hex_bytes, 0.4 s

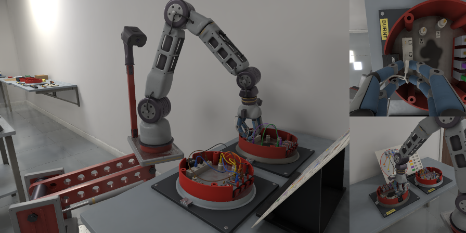R 316 351 930, 13 98 13, 68 1 -73, 7, tips 19 -15 146, 18 8 146, -18 10 146, -18 -11 146. Base. Camera 414, -1 27 96, 100 2 0

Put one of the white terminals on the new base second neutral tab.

800800800800800800FFF8018997C280072578F80072D7918008EC794800800800
